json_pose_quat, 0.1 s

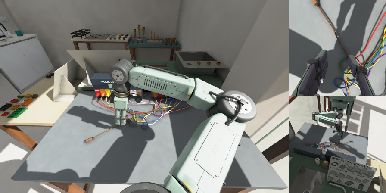R 599 125 93, 0 14 -99, 100 4 0, 46. Base. Camera 241 2 515, 77 2 -63, 2 -100 0
{"arm": {"position": [0.599, 0.125, 0.093], "rotation": [0.050, -0.690, -0.721, -0.049], "gripper": 0.046}, "base": [0.000, 0.000, 0.000]}

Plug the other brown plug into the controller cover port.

{"arm": {"position": [0.572, 0.183, 0.093], "rotation": [0.065, -0.603, -0.793, -0.052]}}
